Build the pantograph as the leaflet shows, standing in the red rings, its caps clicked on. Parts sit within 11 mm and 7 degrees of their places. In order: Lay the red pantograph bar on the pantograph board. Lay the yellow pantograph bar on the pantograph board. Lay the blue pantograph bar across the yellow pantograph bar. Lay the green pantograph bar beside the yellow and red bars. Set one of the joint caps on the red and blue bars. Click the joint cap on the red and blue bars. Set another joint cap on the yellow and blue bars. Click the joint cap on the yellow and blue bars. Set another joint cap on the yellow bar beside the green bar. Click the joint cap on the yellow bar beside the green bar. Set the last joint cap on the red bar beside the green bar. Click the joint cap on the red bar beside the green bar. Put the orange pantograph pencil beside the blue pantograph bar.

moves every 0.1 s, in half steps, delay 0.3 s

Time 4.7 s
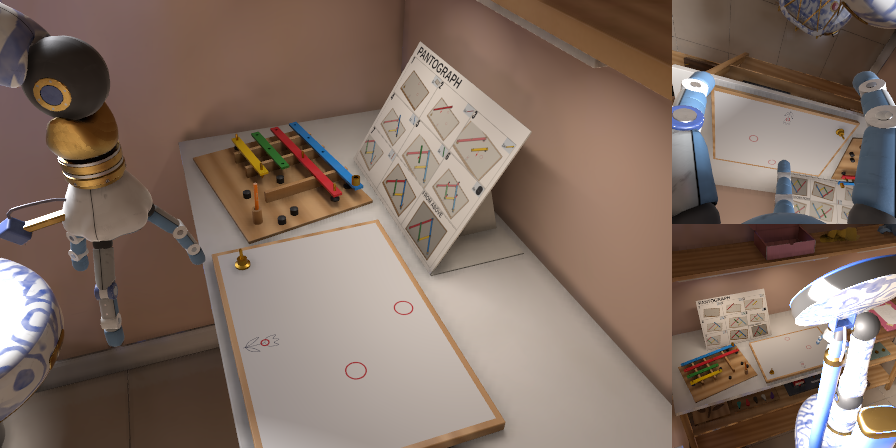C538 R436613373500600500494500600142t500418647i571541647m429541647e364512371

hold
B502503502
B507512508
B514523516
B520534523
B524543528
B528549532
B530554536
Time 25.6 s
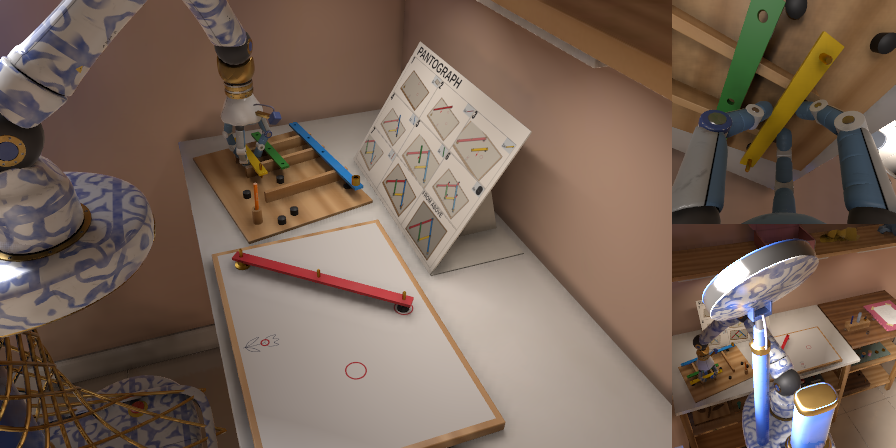C538 R445664529500600500411500454028t500477647i518511647m481511647e430545471

Rt500508497i494496496m508495497
hold
Ri497495497m505496498
Rt500506498i498494498m501497499
Ri497495498m503497499
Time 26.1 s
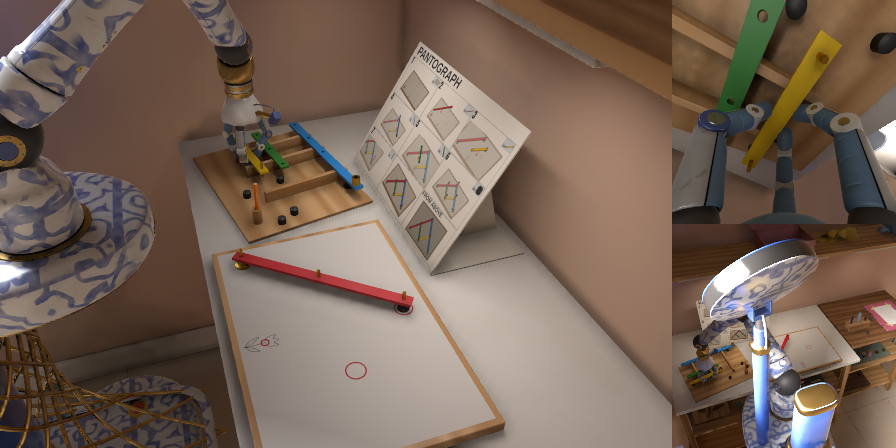C538 R445664529500600500411500454022t500478646i513510645m484511645e430545471

hold
hold
R500478500
R500452500
R501430496500502500500
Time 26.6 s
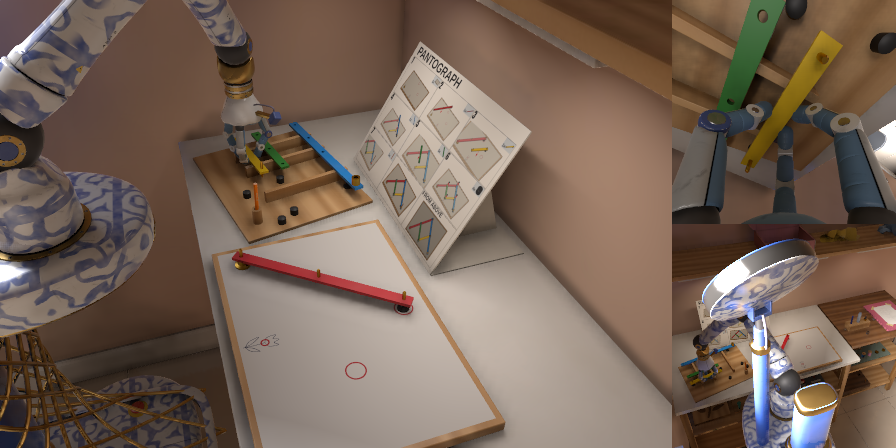C538 R445664529500600500411500454022t500478647i513510645m486510645e430545471

R504420491498504501500
R508416475498512501500i497496499m501496499
R513420455498524501500
R518440429498536501500
R525466408498548501500
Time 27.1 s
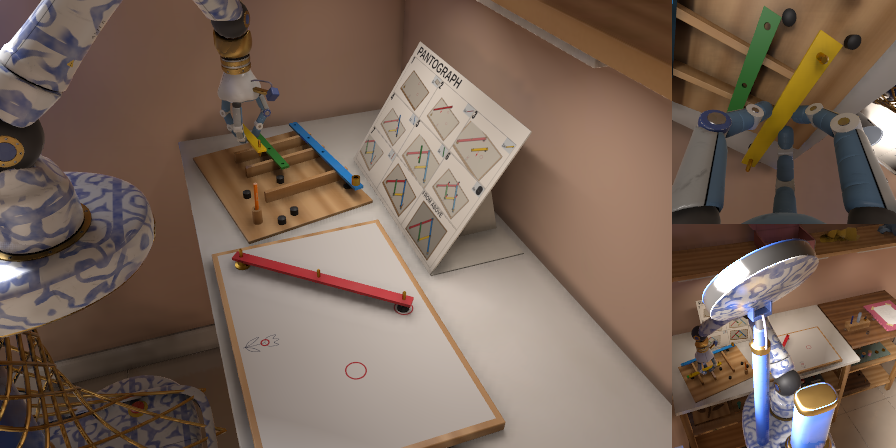C538 R446645527500600500409500458021t500478647i513510645m486510645e425536463

R530490395498554501500
R531504390498556501500
R532512388496558501500
R532514388496558501500
R532514388498558499500
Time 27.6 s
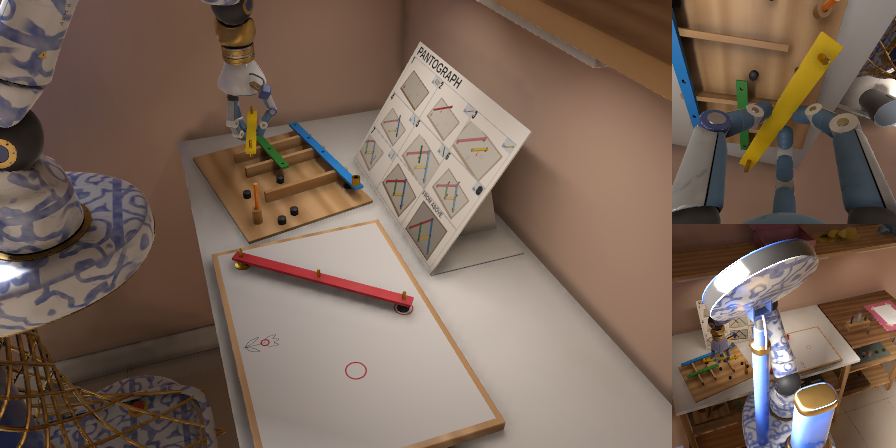C538 R452637505500600499400500495021t500478647i513510646m485510645e419526451

R531512390498556499500
R531514390496556499500
R531516390496558499500
R533516390495558497500
R531516390497556497500i497495498m502497499
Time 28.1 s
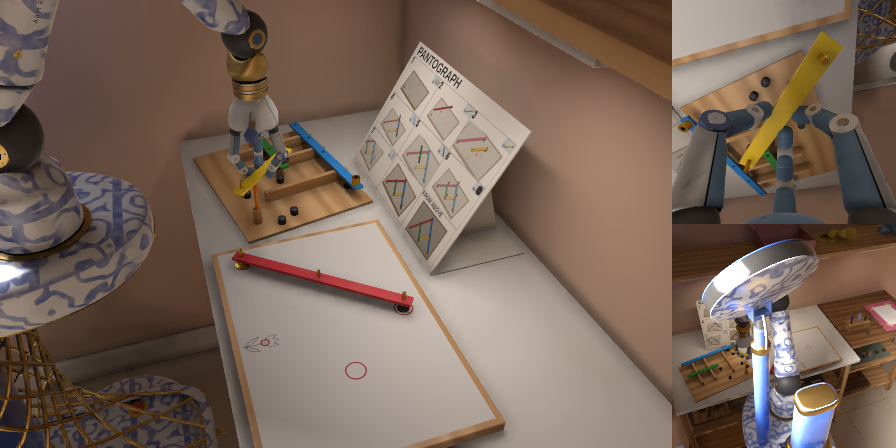C538 R461641472499600498415501553021t500478647i513510646m485510645e415522439

R531520390498556499500
R531520390496556499500
R531520390495556497500
R531520392497556495500
R531522390497556497500
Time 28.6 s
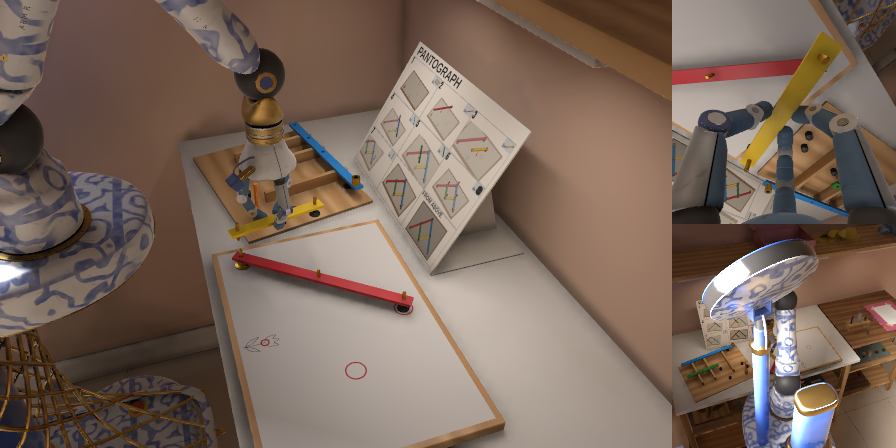C538 R469646444499600496450503587021t500478647i512510646m485510645e417522433

R531522390497556497500e531522477
R530524395495554495500
R528524397495552495500
R527526406497548497500
R522526420497542497500
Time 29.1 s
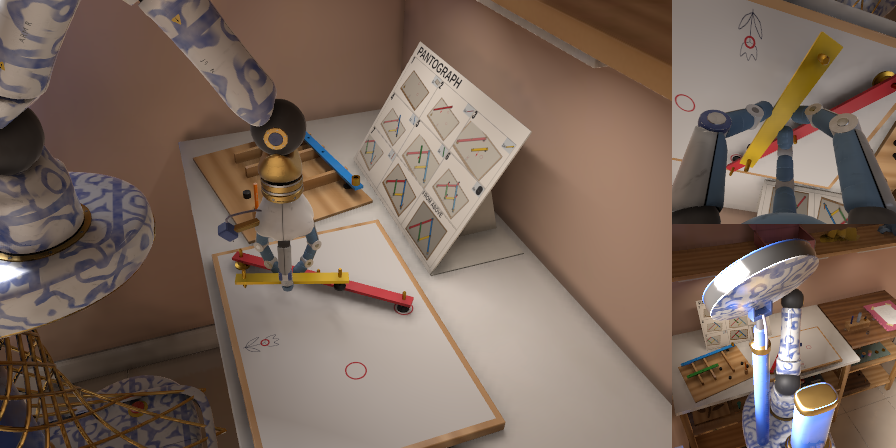C538 R478652414499600495502505600021t500478647i512510646m485510645e425527424

R515526448497526497500
R507522473499514498500
R503514489499506498500
R501504498
hold
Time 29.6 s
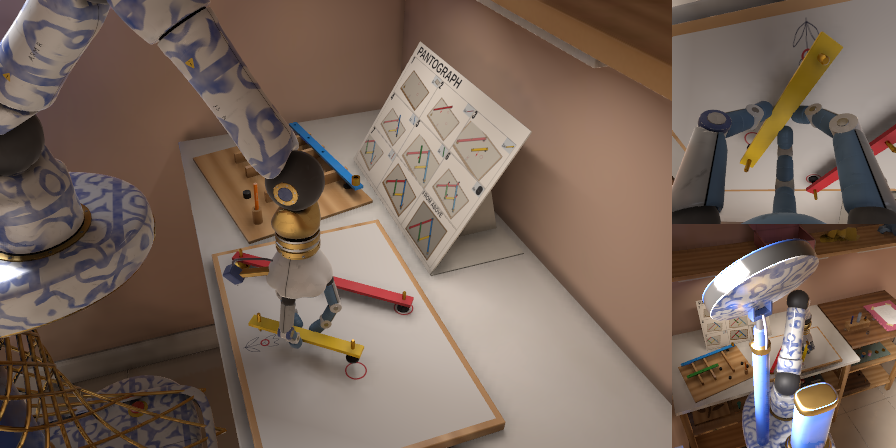C538 R484659394499600493537507593021t500478647i512510646m485510645e433535417

hold
R502506499502498499500
R504514499504498499500
R504516499
R502512499
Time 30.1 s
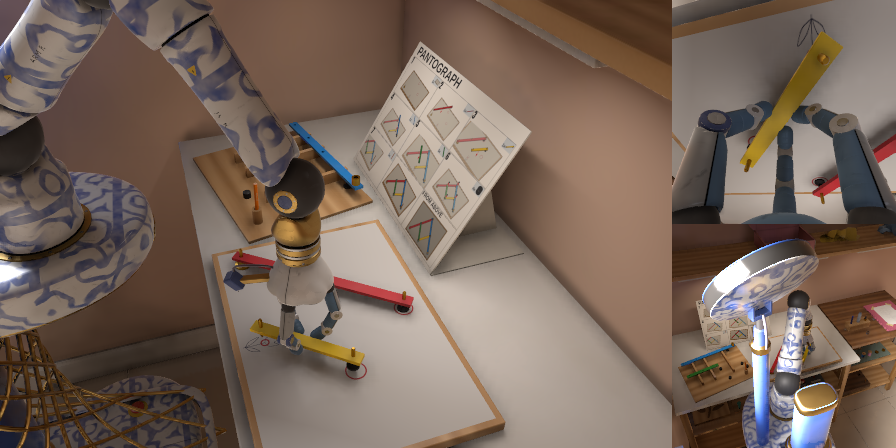C538 R484661393500600493538506592021t500478647i512510646m485510645e435537416

R500506500
hold
hold
Rt500505498i498497498m502498498
Rt500502500i499499500m501499500
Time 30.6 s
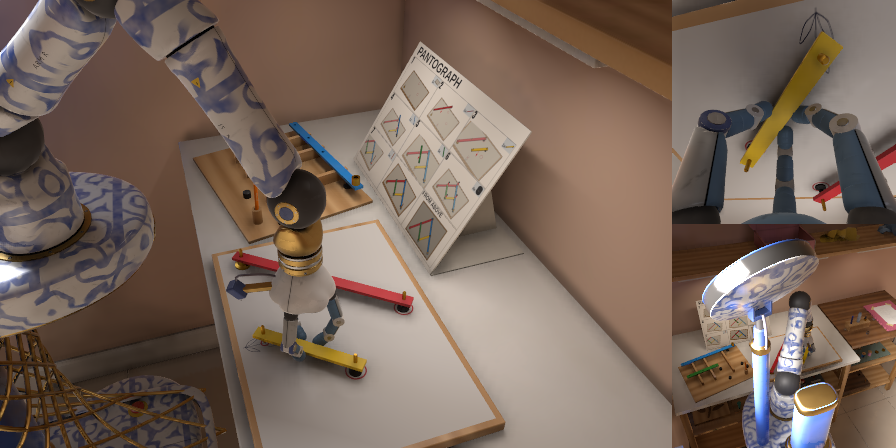C538 R485664393500600494538505592021t500478647i512510646m485510645e436539414

Rt500499500i501500500m499500500
Rt500499500i501500500m498500500
Rt500498499i502501500m498501500
Rt500498499i503501500m497501500
Rt500495499i507503500m495503500
Rt500497500i508503501m495502501
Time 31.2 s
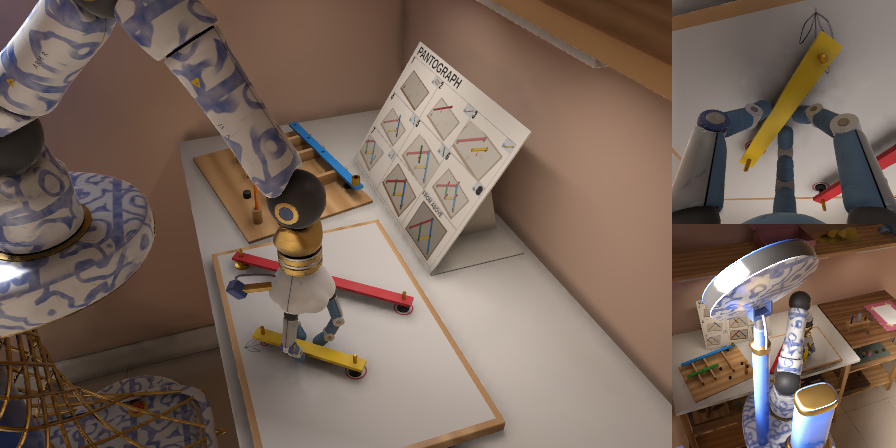C538 R485664393500600494538505592024t500476647i513511646m485511645e436539414

Rt500499500i507502501m495502501
hold
hold
hold
R501476502t500501500m499500501
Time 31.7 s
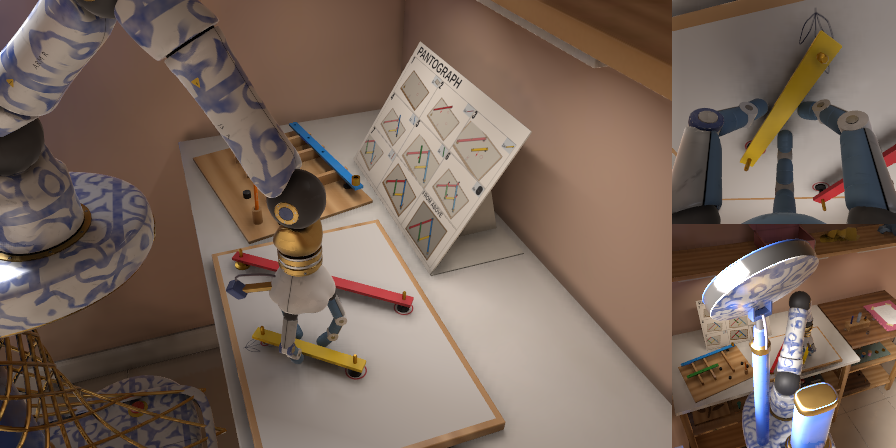C538 R485664393500600494538505592036t500472646i521514646m479513646e436538414

R500450506
R502434531499504498500
R504434561500510500500
R507452587500514500500
R509474603502516499500
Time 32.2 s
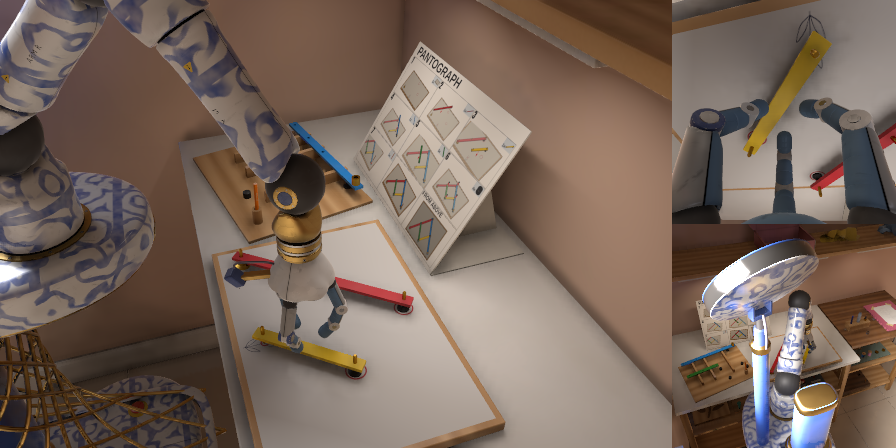C538 R485655396501600494539505592038t500473646i523514647m477514647e431533417

R509488611501516498500
R508494614499516498500
R507496612500518500500
R509496611502518499500
R509498611501516498500
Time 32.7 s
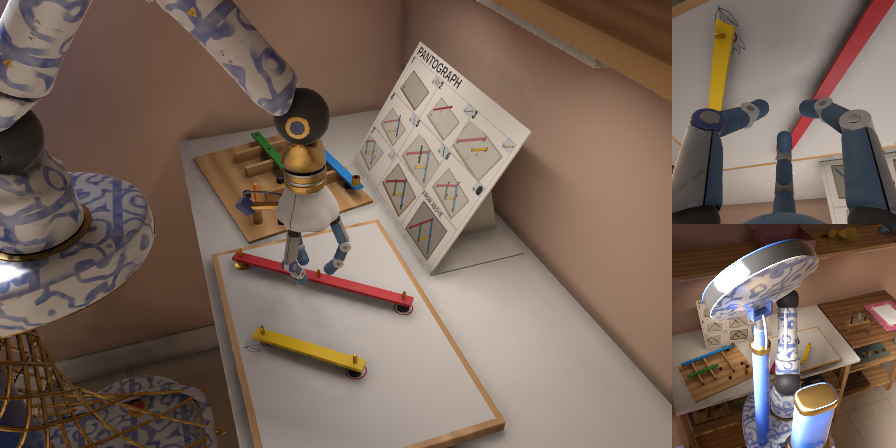C538 R487647423501600494552505585038t500473646i523514647m477514647e427529432

R509500611501516498500
R507502612501518498500
R509502610501518498500
R509502610501516498500
R509502611502516499500
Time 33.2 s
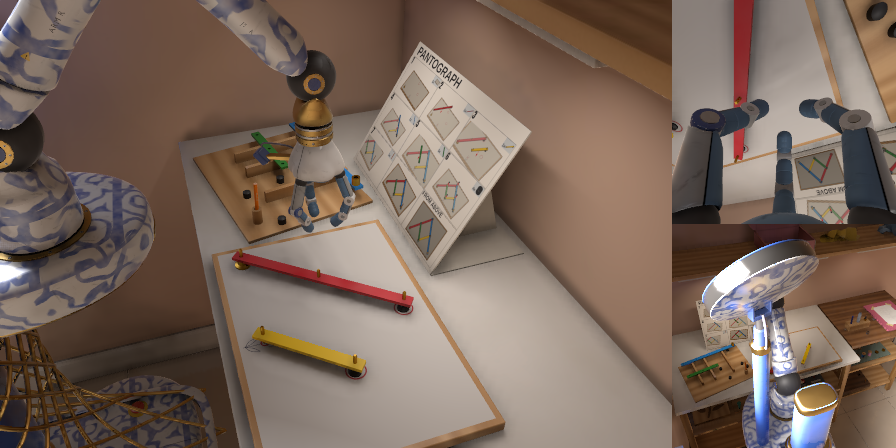C538 R489647454501600494565504575038t500473646i523514647m477514647e428531447

R507504612502518499500
R507506612501518498500
R507508612501516498500
R509508610501516498500e500542562
R509508611501518498500
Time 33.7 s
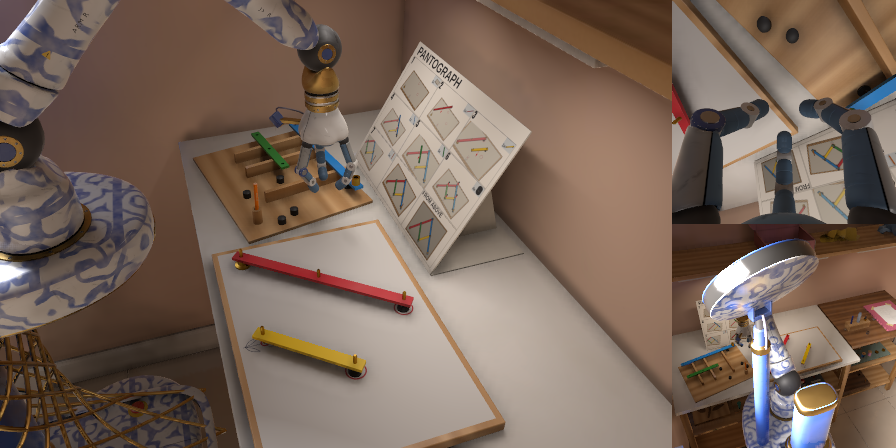C538 R491648485502600494577503563038t500473646i523514647m477514647e429538462

R509510611501516498500
R509514603501516498500
R508518591501514498500
R504520563503510497500
R503520534
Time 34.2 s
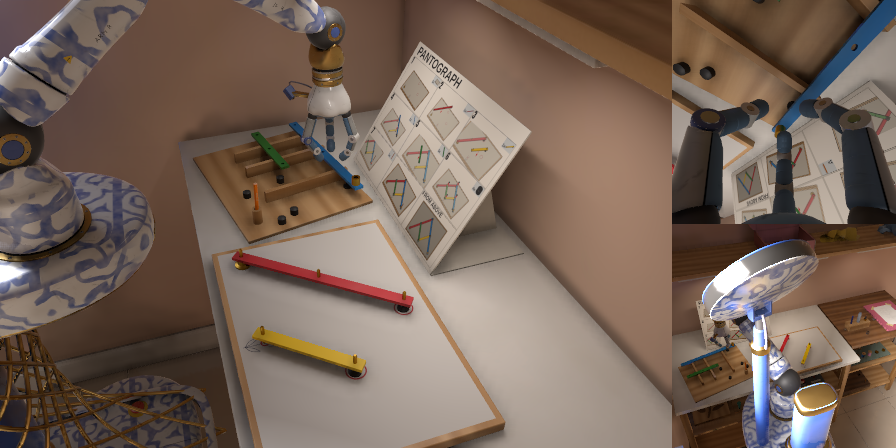C538 R493650512502600494585502552038t500473646i523514647m477514647e430549476

R502512514
hold
R500500500500500500500
R499500498
R500502500
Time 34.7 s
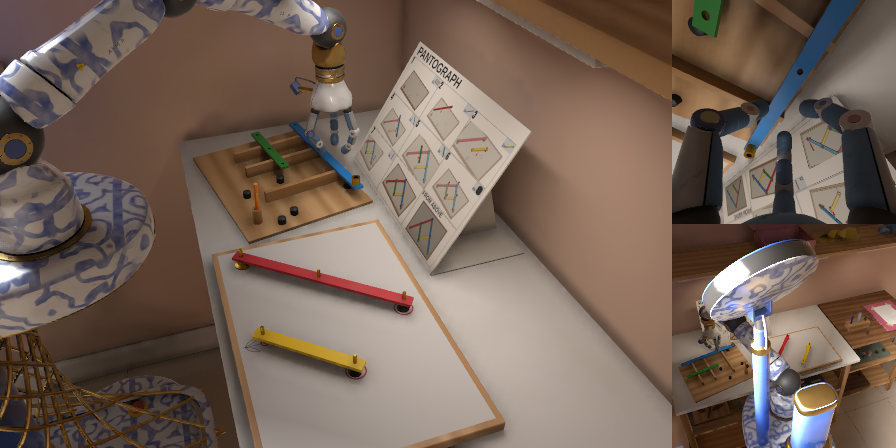C538 R494655524503600495588500547038t500474646i523514647m477514647e432560483

R501512502
R499524504
R499532504
R499532502
R498526501
R498520501
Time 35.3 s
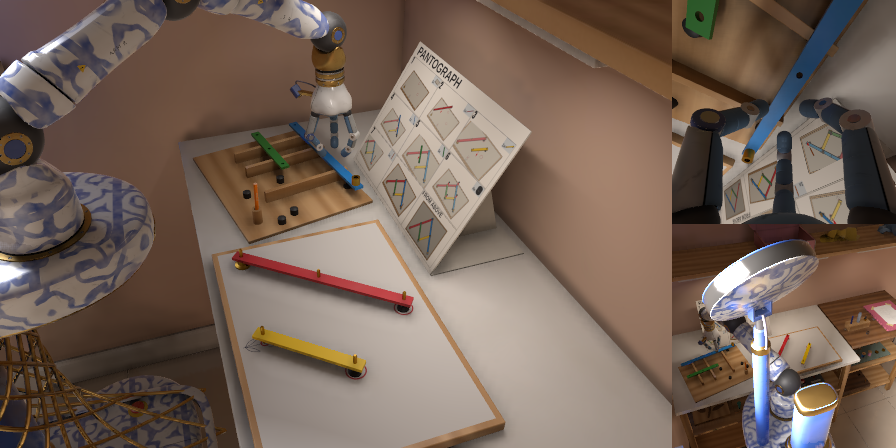C538 R493659525502600495589500547038t500474646i523514647m477514647e433563484

R500510500
hold
hold
Rt500502500i498498500m503498500
Rt500504500i496497500m505497500
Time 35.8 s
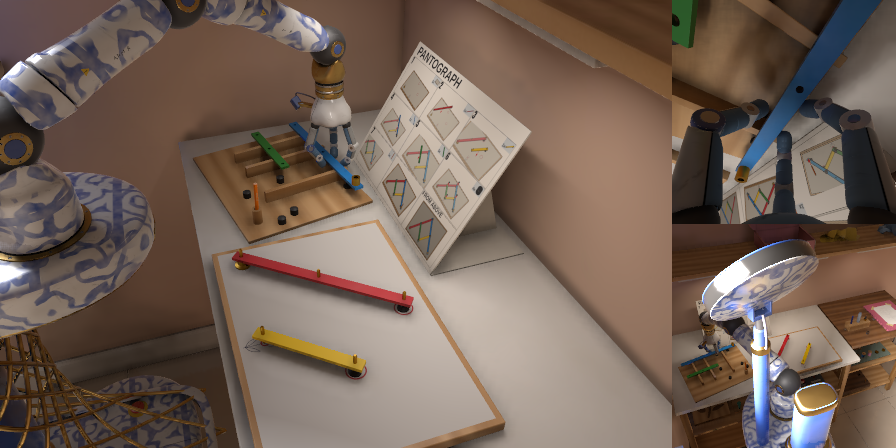C538 R493664525502600495589500546037t500474646i523514647m477514647e433566485

Rt500504500i496497500m505497500
Rt500504500i496497500m505497500
Rt500499500i496497500m505497500
Rt500499500i498499500m505496499
Ri500500499m506496499
Ri501501500m505496500
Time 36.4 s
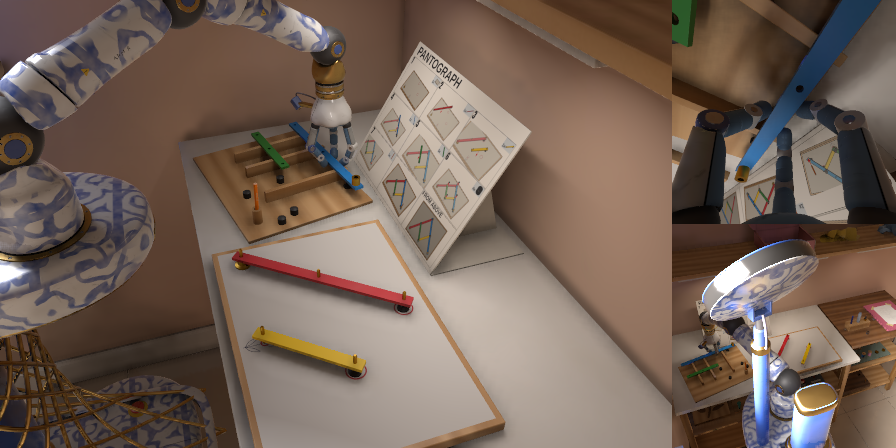C538 R493664525503600495589500546028t500477647i519511647m482511647e433565485

Rm502498500
Rt500504498i495497498m503497497
Rt500507497i492495496m506495495
Ri493495497
Rt500506498i497497499m504495498
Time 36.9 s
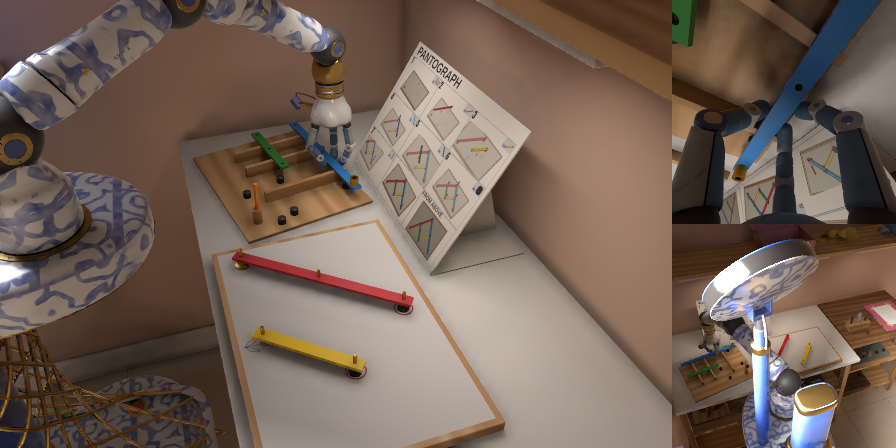C538 R493664525503600495589500547025t500475647i518511647m487508648e433565485

hold
Rm502495498
R499496498i499497499
R501482487502504499500
R502468470502506499500
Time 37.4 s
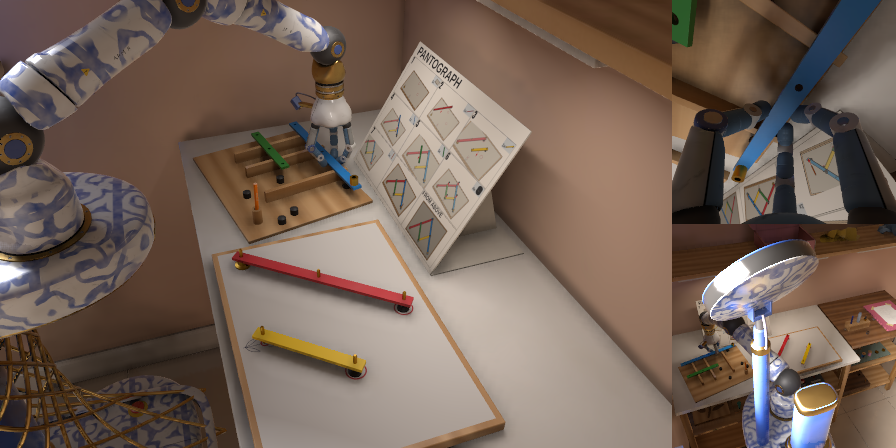C538 R493664525503600495589500546019t500476646i513509645m490508646e433565485

R504464439501512502500i500497499m501494498
R505470410501518502500
R506476397501520502500i497498498m504496498
R505480395499520502500
R507484393499522502500
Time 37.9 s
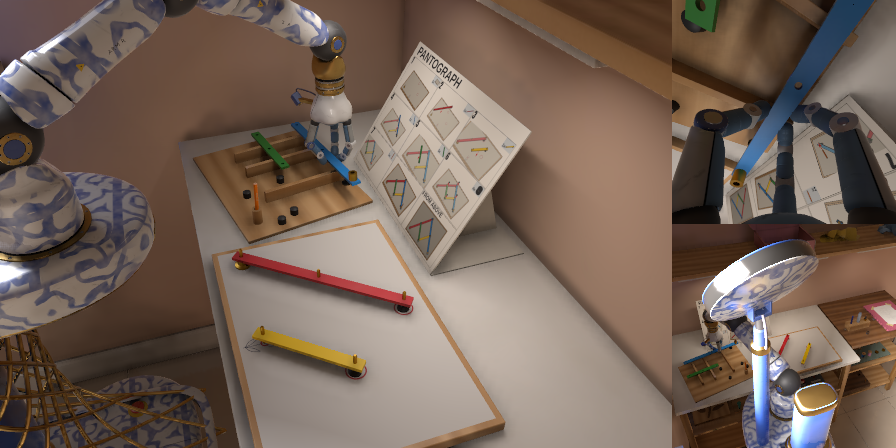C538 R494659518502600496591500542019t500476646i513508645m490508645e433558481

R506486391501522502500
R505486393501520502500
R505486393499520502500
R507488393499522502500
R506488391499522504500
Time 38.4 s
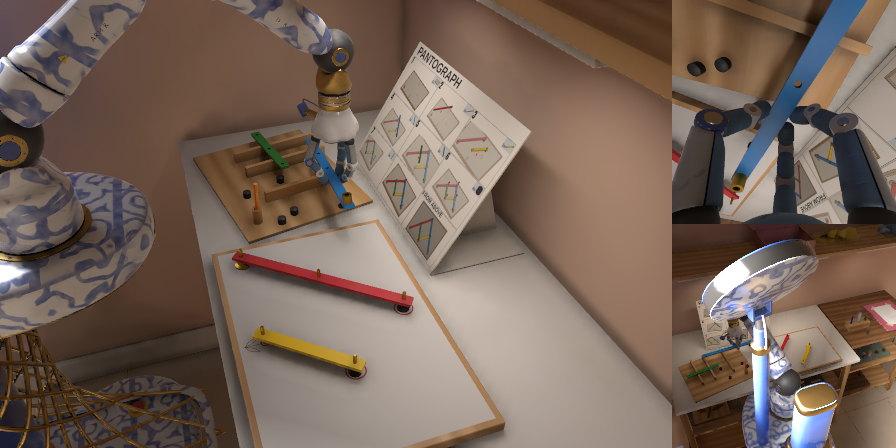C538 R496654489500600496597501523018t500476646i511508644m491508645e433545468

R506488391499522504500
R507490393499522502500e507490465
R507490395498520501500
R505490393499520502500
R507492393499522502500i499497500m502495498
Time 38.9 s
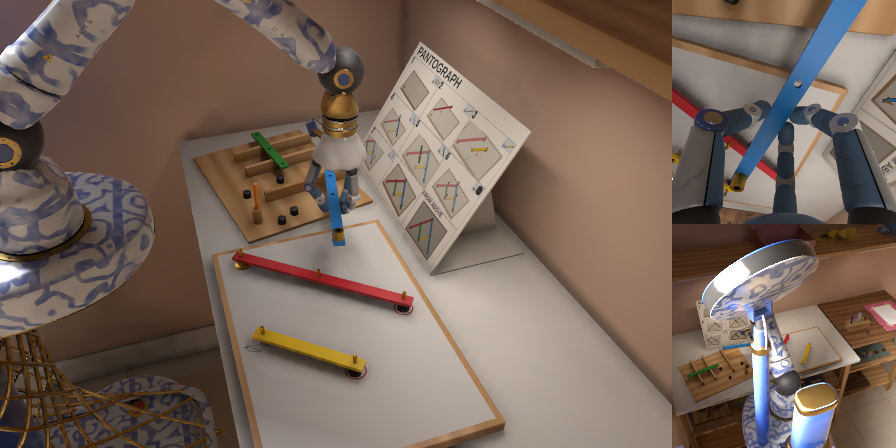C538 R497650457497600497600503501018t500476646i511508644m491508645e435539453

R507492393499522502500
R505492393499520502500
R507494393498520501500
R506494391496522501500
R506496391497522503500
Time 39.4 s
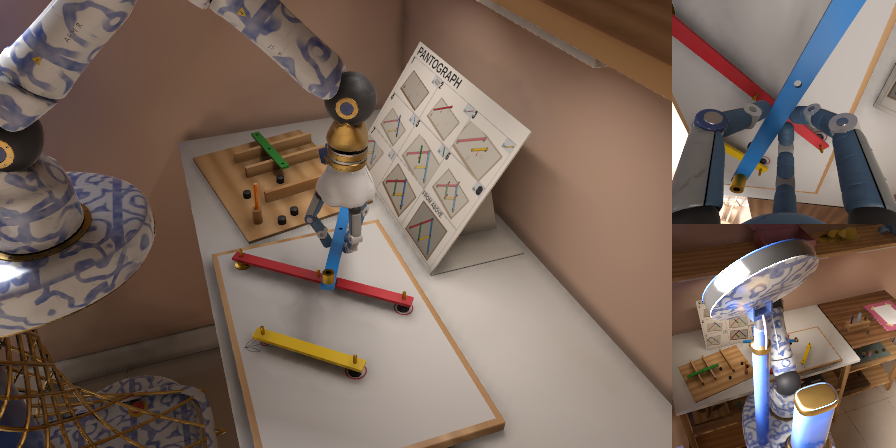C538 R499648430494600497598505483018t500476646i512508645m491508645e437539444

R507496393499520502500m501494498
R507496393498520501500
R505500393498522501500
R505504395498522501500
R506512405496518501500
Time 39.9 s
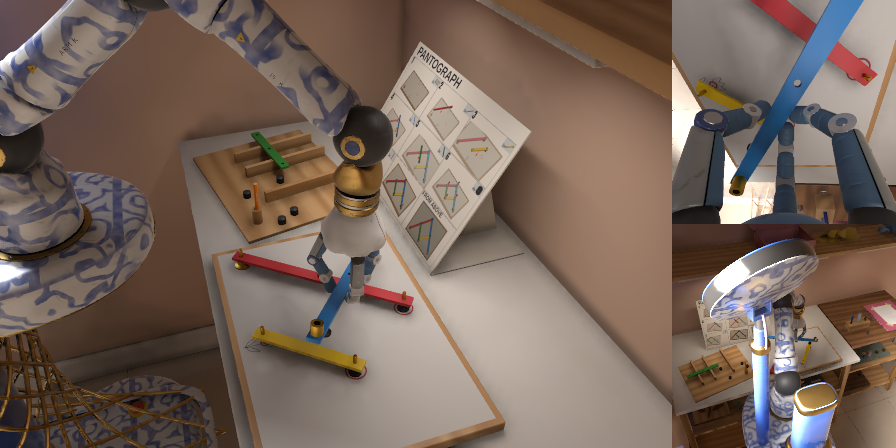C538 R501647398492600497592507462018t500476646i511508645m491508645e443544428

R504522420496514501500i499498499m503496498
R502530454498510501500
R503530479
R501518496
R500506500
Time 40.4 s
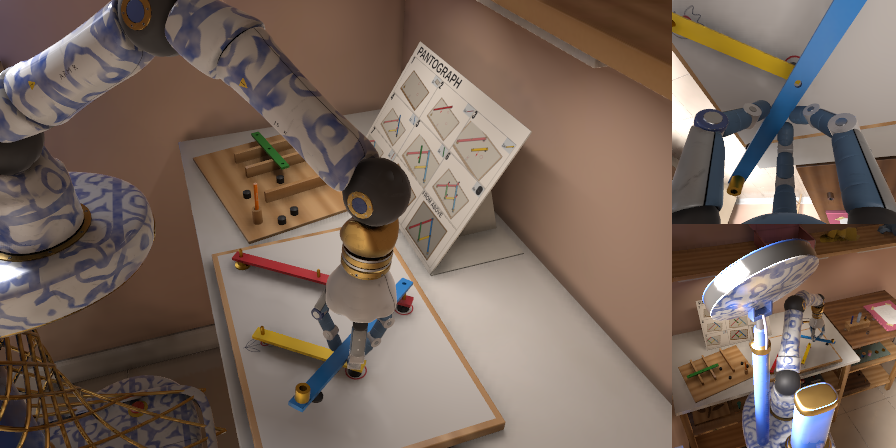C538 R502650373489599496584507447018t500476646i511508645m491508645e448554415

hold
hold
R494498502
R492498500
hold
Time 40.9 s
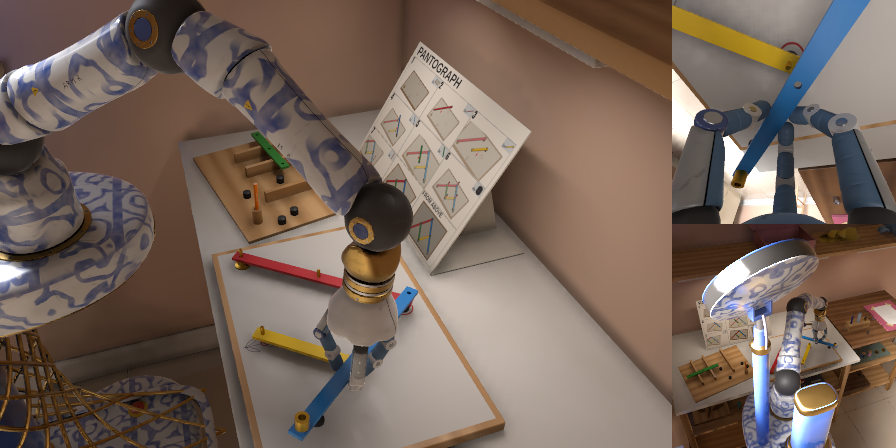C538 R502654372490599496584507446017t500476646i511508644m491508645e449555415

R500500500
R502500501
R502500501
R502500501
R501500502
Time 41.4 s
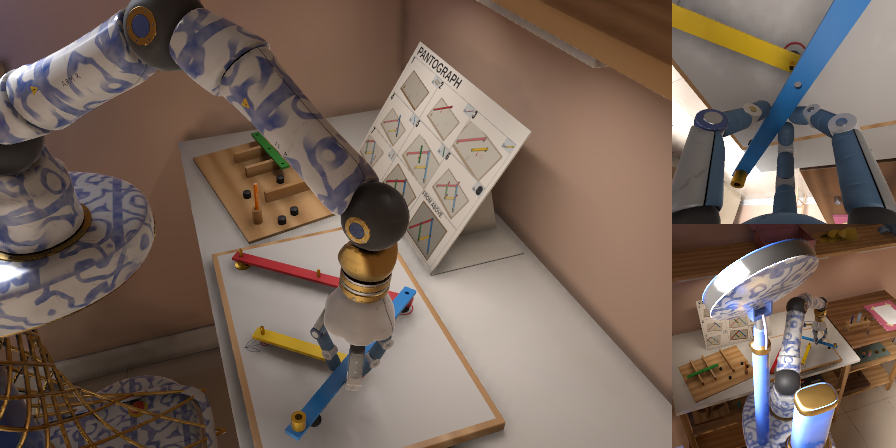C538 R501654372490599496584507446017t500476646i511508644m491508645e449554415

R499500502
R497500503
R497500503
hold
R498498501
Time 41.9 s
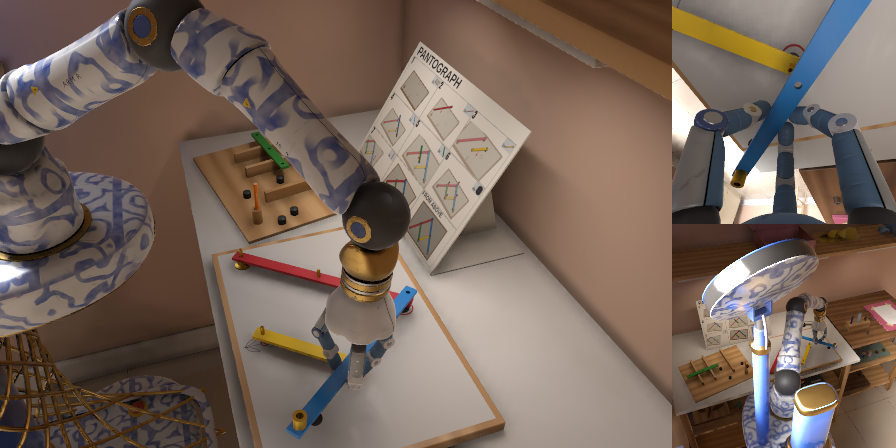C538 R501654372490599496584507446017t500476646i511508644m491508645e449555415

R498498499
hold
R499500496m502494498
hold
R501500498
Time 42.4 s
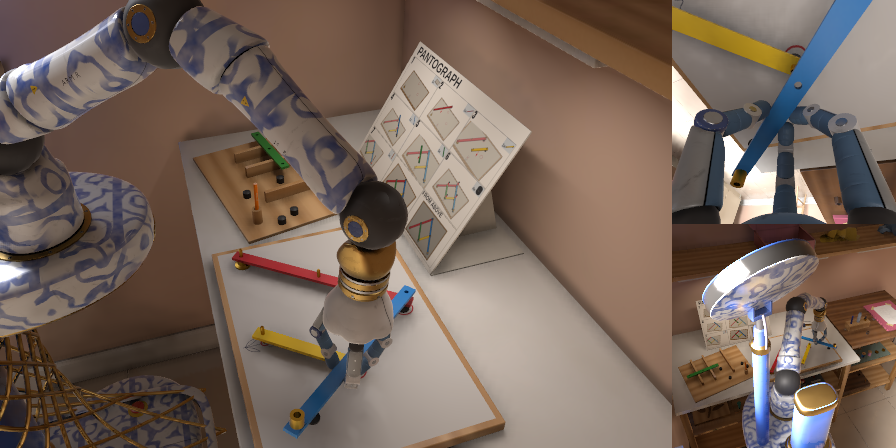C538 R501654372490599496584507446017t500476646i511508644m491508645e448554416

hold
R502500501
hold
Rm503496498
hold
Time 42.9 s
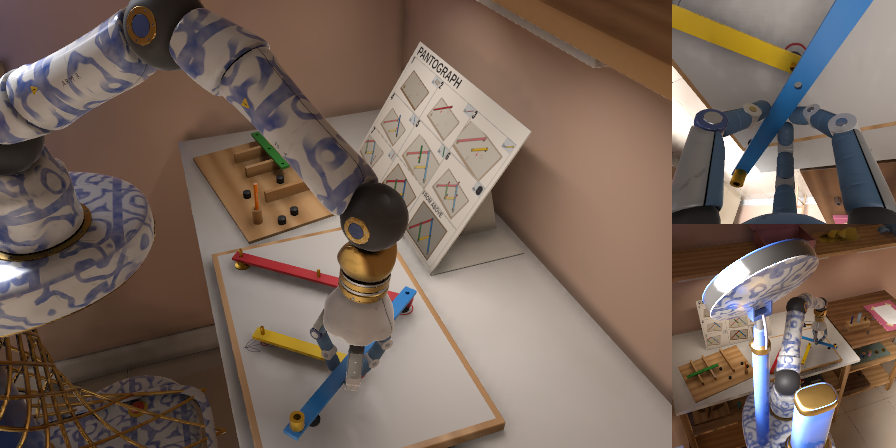C538 R501654372490599496584507446017t500476646i511508644m491508645e448554415

hold
R494498500
R492498500
R496498499
R502500499
R504500499
R504500501
